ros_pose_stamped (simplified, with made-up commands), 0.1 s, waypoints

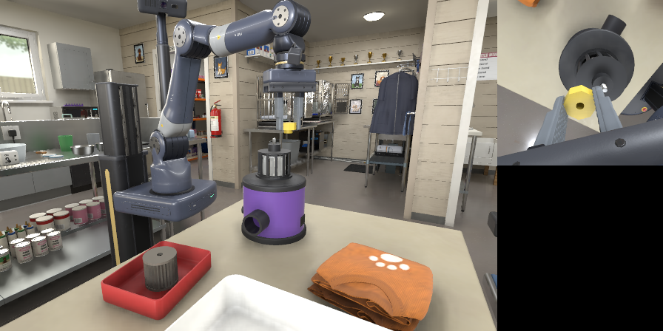R 539 -167 262, 0 0 -100, -79 -61 0, 32. Base. Camera 690 -787 299, -37 91 -21, 93 37 -1
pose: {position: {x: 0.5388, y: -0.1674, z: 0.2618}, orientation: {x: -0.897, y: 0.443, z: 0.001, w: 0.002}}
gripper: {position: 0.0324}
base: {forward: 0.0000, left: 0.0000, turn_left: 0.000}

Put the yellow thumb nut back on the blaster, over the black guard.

pose: {position: {x: 0.5082, y: -0.1802, z: 0.2594}, orientation: {x: -0.957, y: 0.289, z: 0.001, w: -0.002}}
gripper: {position: 0.0004}
base: {forward: -0.0001, left: 0.0000, turn_left: 0.000}
